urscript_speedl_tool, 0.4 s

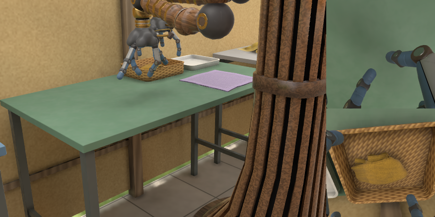R -26 346 1866, 0 100 0, -99 0 12, 177, tips 0 -97 179, 146 0 158, 0 99 179, -146 0 158. L -82 347 1453, 0 100 0, 80 0 -60, 33, tips 0 27 177, 145 0 159, 0 -26 177, -142 0 161. Base. Camera 459, -1 33 95, 100 2 0

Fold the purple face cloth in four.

speedl(in_tool([0.004, -0.192, -0.001, 0.00, 0.01, 0.27]), a=5) # right
rq_move(58) # right
set_thumb([0.000, 0.019, 0.000]) # right
set_index([0.000, 0.000, 0.000]) # right
set_middle([0.000, -0.041, -0.001]) # right
set_ring([0.000, 0.000, 0.000]) # right
speedl(in_tool([0.000, 0.000, 0.000, 0.00, 0.00, 0.00]), a=5) # left
rq_move(222) # left
set_thumb([0.000, -0.002, 0.004]) # left
set_index([0.002, 0.000, 0.000]) # left
set_middle([0.000, 0.001, 0.004]) # left
set_ring([0.002, 0.000, -0.001]) # left
set_base([0.000, 0.000, 0.000])
